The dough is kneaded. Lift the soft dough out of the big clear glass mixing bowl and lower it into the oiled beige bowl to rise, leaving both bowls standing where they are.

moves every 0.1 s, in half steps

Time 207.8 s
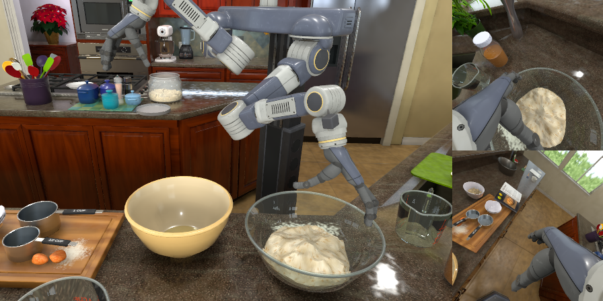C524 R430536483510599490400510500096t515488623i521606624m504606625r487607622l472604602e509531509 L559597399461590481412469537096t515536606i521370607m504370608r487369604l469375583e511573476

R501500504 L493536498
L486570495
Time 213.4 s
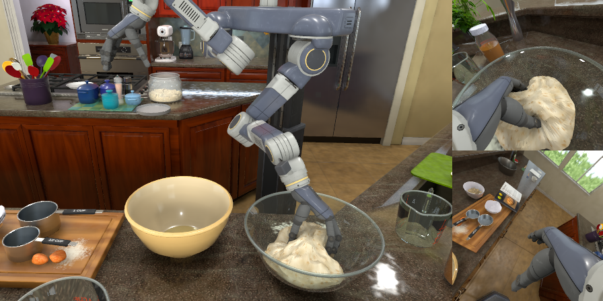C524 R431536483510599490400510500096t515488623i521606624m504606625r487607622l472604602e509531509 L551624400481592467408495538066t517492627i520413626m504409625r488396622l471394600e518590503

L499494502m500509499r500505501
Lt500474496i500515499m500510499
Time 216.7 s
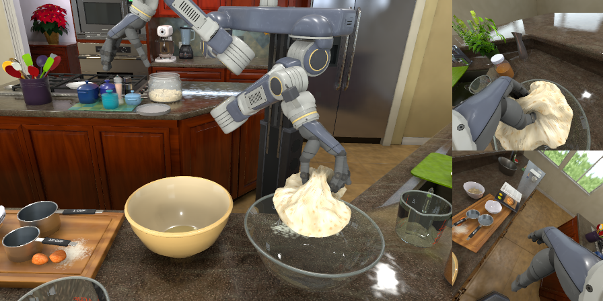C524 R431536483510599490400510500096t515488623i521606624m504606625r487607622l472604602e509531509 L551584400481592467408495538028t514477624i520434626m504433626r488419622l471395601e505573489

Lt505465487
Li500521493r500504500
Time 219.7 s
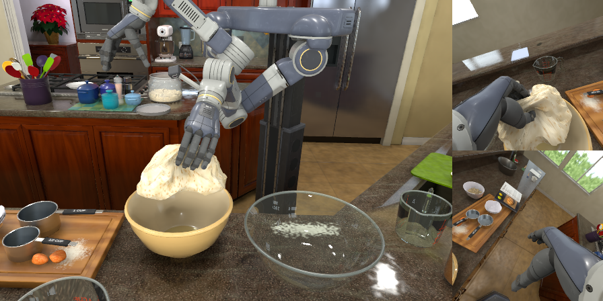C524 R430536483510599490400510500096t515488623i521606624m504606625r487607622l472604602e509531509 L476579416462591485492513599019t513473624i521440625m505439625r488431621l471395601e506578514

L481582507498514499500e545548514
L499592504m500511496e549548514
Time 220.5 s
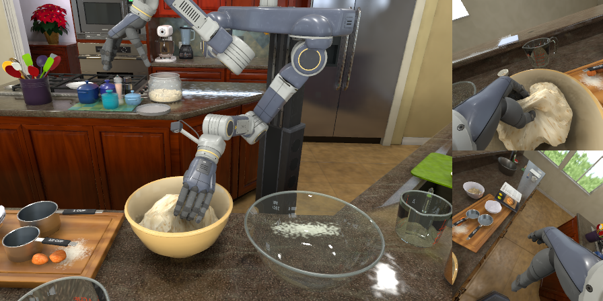C524 R431536484510599490400510500096t515488623i521606624m504606625r487607622l472604602e509531509 L474612417461591484496515599017t514473624i520441625m504439626r488432621l471395601e525594519

L500534502t502491499i501495502m500490501r500488503l501501501
L500528502t501523502i501467502m500471502r500469502l501502502
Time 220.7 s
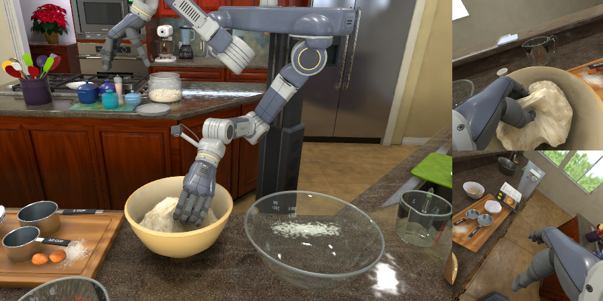C524 R431536484510599490400510500096t515488623i521606624m504606625r487607622l472604602e509531509 L474615417461591484496515599023t514473624i521436626m504433627r488425623l472395601e526594519

L500526500t501536499i500461500m500459499r500464499
L500526500t500545496i500461497r500473497l500499500
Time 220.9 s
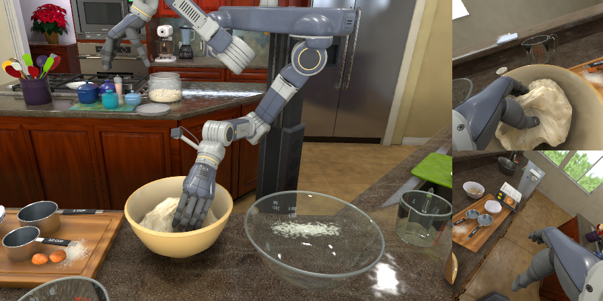C524 R431536484510599490400510500096t515488623i521606624m504606625r487607622l472604602e509531509 L474617417461591485496515599074t516495626i521409627m504405627r488399623l472396602e527595519

L502524500t500537492i500466491m500481497
L502516501t499524491i500477491m500492498
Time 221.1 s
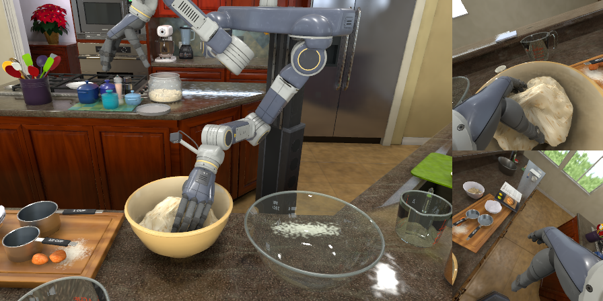C524 R430537483510599490400510500096t515488623i521606624m504606625r487607622l472604602e509531509 L474620416461591485496514599096t516519620i521389622m504395625r487392621l472395602e527595519

L503508503t500505498i500492497
L503504505t499493503i500506503
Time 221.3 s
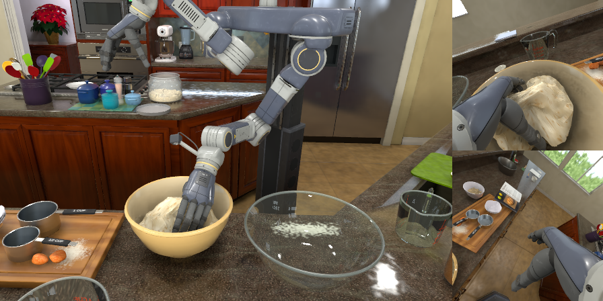C524 R430536483510599490400510500096t515488623i521606624m504606625r487607622l472604602e509531509 L474620416462591485496514599096t516524618i521382619m504393625r487392621l472395602e528595519

Lt500490504i500510504
Lt500493503i500507503
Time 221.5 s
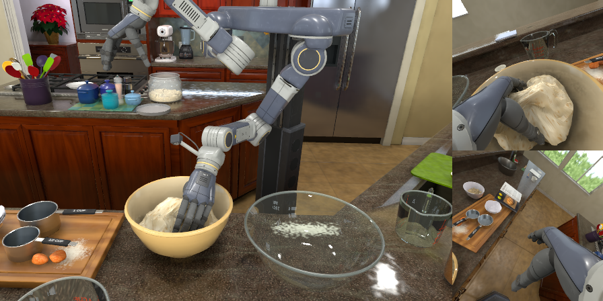C524 R431536484510599490400510500096t515488623i521606624m504606625r487607622l472604602e509531509 L474620417462591485496514599096t515516622i521392623m504392624r487392621l472395602e528596519

hold
Lt500498501
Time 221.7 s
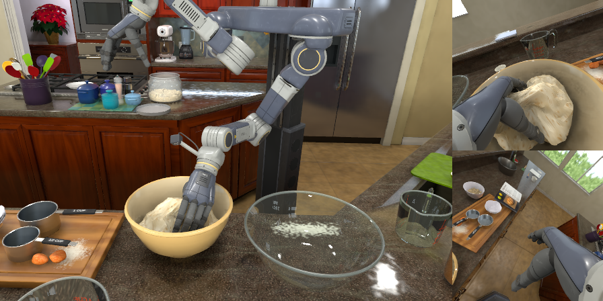C524 R430536484510599490400510500096t515488623i521606624m504606625r487607622l472604602e509531509 L474620417462591485496514599096t515515622i521392623m504392624r487392621l472395602e528596519

Lt500497501
hold
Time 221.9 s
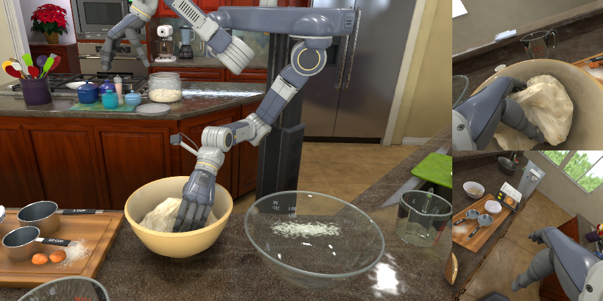C524 R430536484510599490400510500096t515488623i521606624m504606625r487607622l472604602e509531509 L474621417462591485496514599096t515514622i521393623m504392624r487392621l472395602e528596519

hold
L503480503t500500499i500499499m500498499r500498499l500498498
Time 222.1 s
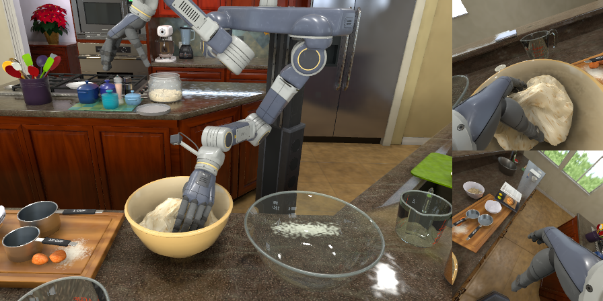C524 R430536484510599490400510500096t515488623i521606624m504606625r487607622l472604602e509531509 L474620417462591485496514599096t515513623i521393623m504392624r487392621l472395602e528596519

L506460507t500503497i500497498m500496498r500496498l500496497
L509440510r500497498l500497498
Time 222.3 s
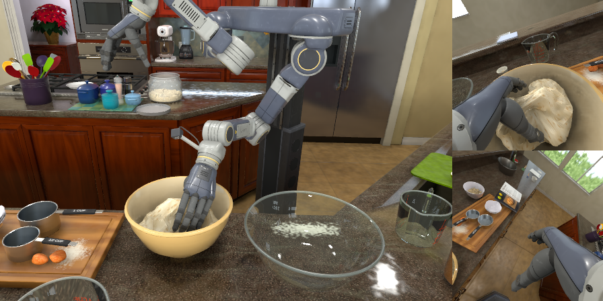C524 R430536483510599490400510500096t515488623i521606624m504606625r487607622l472604602e509531509 L475616417462591485496514599096t515514622i521392623m504390623r487390620l473395602e527595519

L512426514t500505497i500495497m500496498r500496497l500496498
L517414518t500504499m500498499l499496498
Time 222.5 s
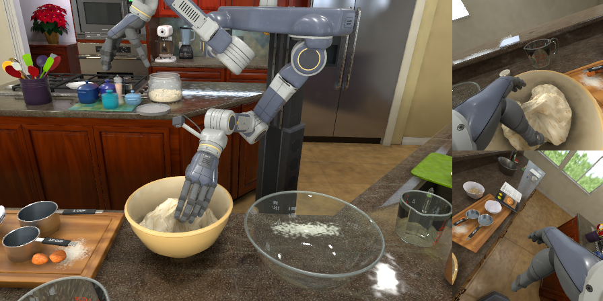C524 R430536484510599490400510500096t515488623i521606624m504606625r487607622l472604602e509531509 L476606419462591485496514599096t515517619i521388621m504387622r487387618l473392600e525594519

L522406523t500505498i500496498m500497498r500496498l500496497e464476505
L528404530l499496497
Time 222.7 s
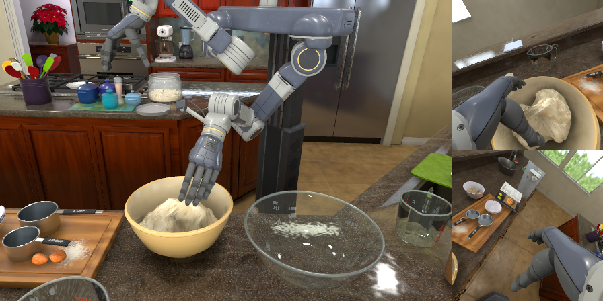C524 R430536484510599490400510500096t515488623i521606624m504606625r487607622l472604602e509531509 L479596421461591485495514599096t515520619i521386620m504386621r487385617l473391599e522592520

L532408535t500503498i500497498m500496497r500497498l500496497
L534420537t498502499
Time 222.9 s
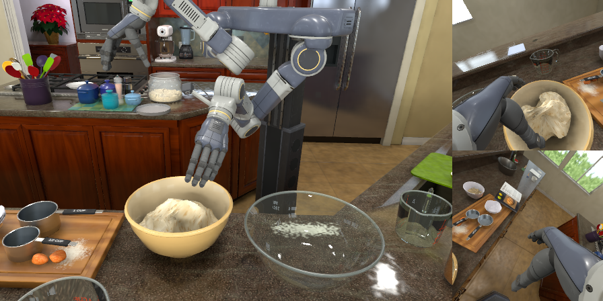C524 R430536484510599490400510500096t515488623i521606624m504606625r487607622l472604602e509531509 L482589424462591485495514599096t515521618i521385619m504385620r487384617l472389598e519589521

L534430537t500503499i500496498m500496498r500497497l500496496
L532442535t499503498i500497498l499496496
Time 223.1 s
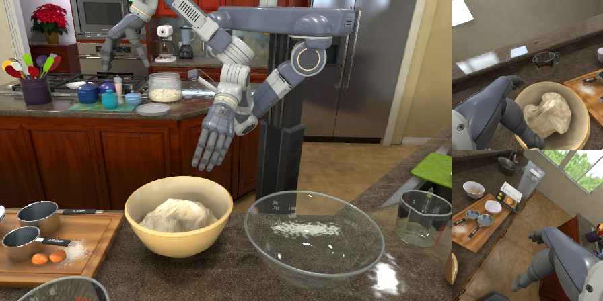C524 R430536484510599490400510500096t515488623i521606624m504606625r487607622l472604602e509531509 L486579429462591485495514599096t515523617i521382617m504382618r487382615l473387596e516587521

L529456532
L517476518t500501499
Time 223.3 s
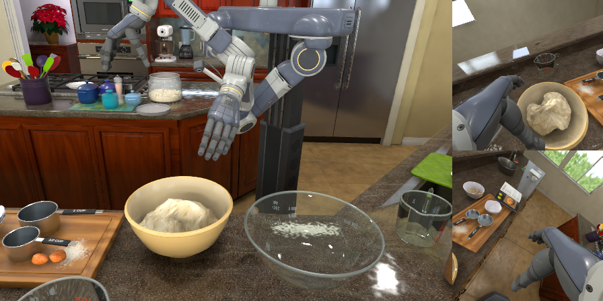C524 R430536484510599490400510500096t515488623i521606624m504606625r487607622l472604602e509531509 L489575432461591485495514599096t514525616i521382616m504381618r487381614l472387596e515586522

L506492507
Lt501500500
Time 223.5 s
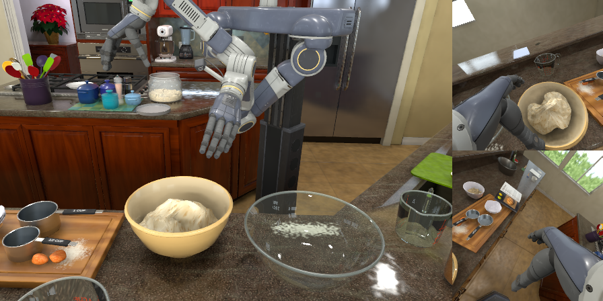C524 R430536484510599490400510500096t515488623i521606624m504606625r487607622l472604602e509531509 L489575432462591485496514599096t515525616i521381616m504381618r487381614l472387596e515585522

hold
hold
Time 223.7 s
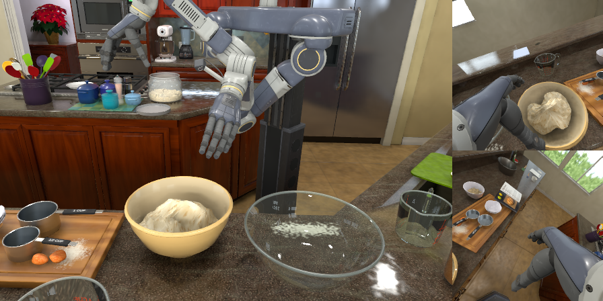C524 R430536483510599490400510500096t515488623i521606624m504606625r487607622l472604602e509531509 L489575432462591485496514599096t515525616i521381616m504381618r487381614l472387596e515585522

hold
hold
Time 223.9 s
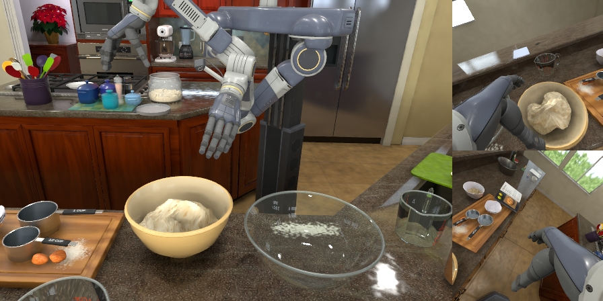C524 R430536484510599490400510500096t515488623i521606624m504606625r487607622l472604602e509531509 L489575432462591485496514599096t515524616i521381616m504381618r487381614l472387596e515585522

hold
hold
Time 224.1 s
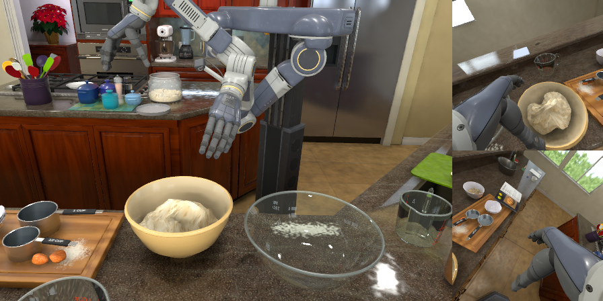C524 R430536484510599490400510500096t515488623i521606624m504606625r487607622l472604602e509531509 L489575432462591485496514599096t515524616i521381616m504381618r487381614l472387596e515585522

hold
hold
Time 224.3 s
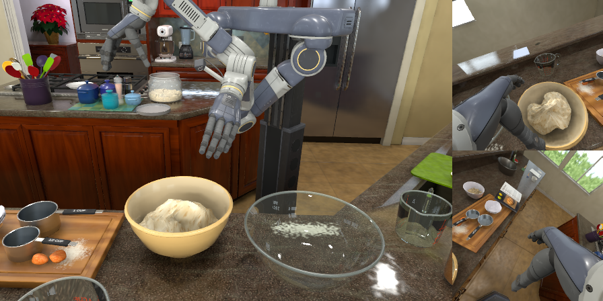C524 R430536484510599490400510500096t515488623i521606624m504606625r487607622l472604602e509531509 L489575432462591485496514599096t515524616i521381616m504381618r487381614l472387596e515585522

hold
hold
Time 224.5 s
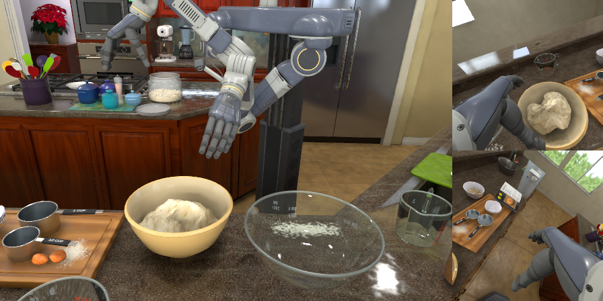C524 R430536484510599490400510500096t515488623i521606624m504606625r487607622l472604602e509531509 L489575432462591485496514599096t515524616i521381616m504381618r487381614l472387596e515585522

hold
hold
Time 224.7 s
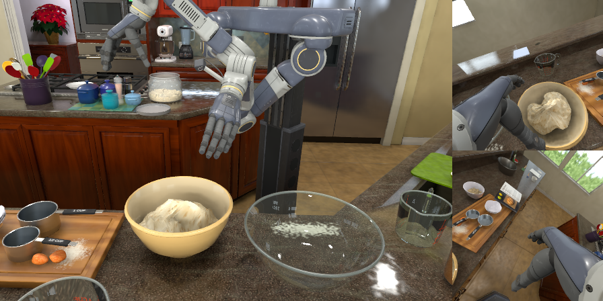C524 R430536484510599490400510500096t515488623i521606624m504606625r487607622l472604602e509531509 L489575432462591485496514599096t515524616i521381616m504381618r487381614l472387596e515585522

hold
hold
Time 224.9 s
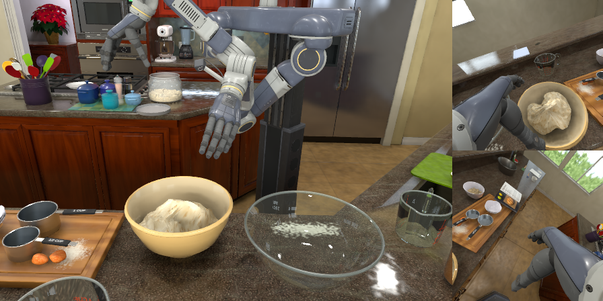C524 R430536484510599490400510500096t515488623i521606624m504606625r487607622l472604602e509531509 L489575432462591485496514599096t515524616i521381616m504381618r487381614l472387596e515585522

hold
hold
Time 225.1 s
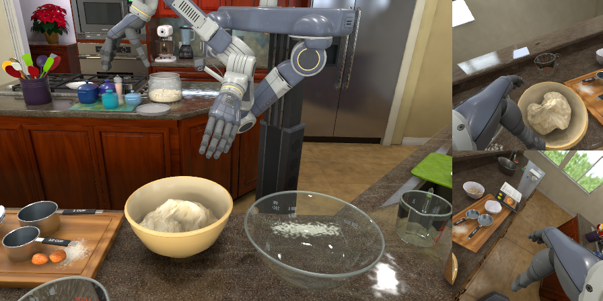C524 R430536484510599490400510500096t515488623i521606624m504606625r487607622l472604602e509531509 L489575432462591485496514599096t515524616i521381616m504381618r487381614l472387596e515585522

hold
hold
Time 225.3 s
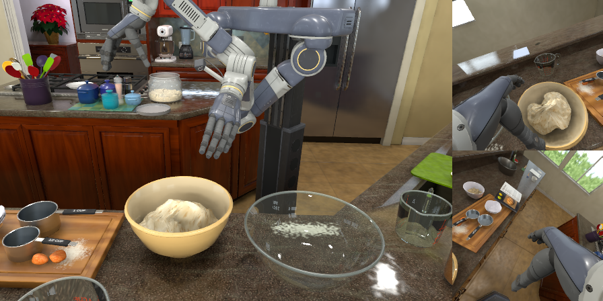C524 R430536484510599490400510500096t515488623i521606624m504606625r487607622l472604602e509531509 L489575432462591485496514599096t515524616i521381616m504381618r487381614l472387596e515585522

hold
hold
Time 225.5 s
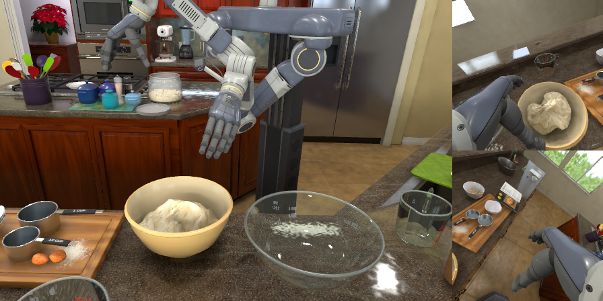C524 R430536484510599490400510500096t515488623i521606624m504606625r487607622l472604602e509531509 L489575432462591485496514599096t515524616i521381616m504381618r487381614l472387596e515585522

hold
hold
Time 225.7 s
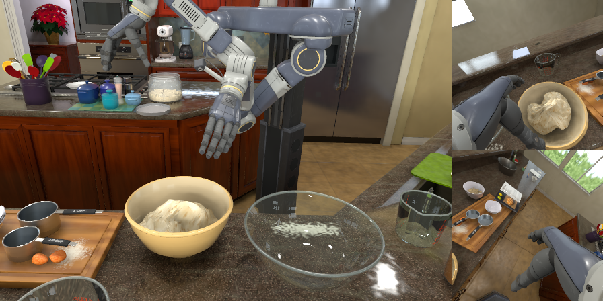C524 R430536484510599490400510500096t515488623i521606624m504606625r487607622l472604602e509531509 L489575432462591485496514599096t515524616i521381616m504381618r487381614l472387596e515585522

hold
hold
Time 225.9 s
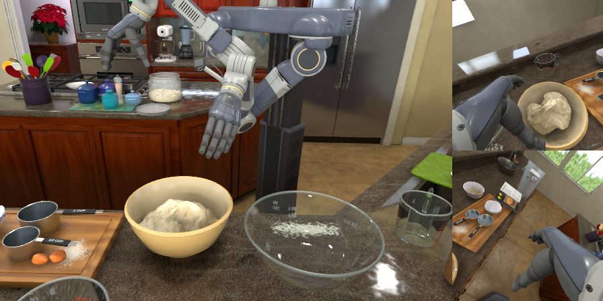C524 R430536484510599490400510500096t515488623i521606624m504606625r487607622l472604602e509531509 L489575432462591485496514599096t515524616i521381616m504381618r487381614l472387596e515585522

done
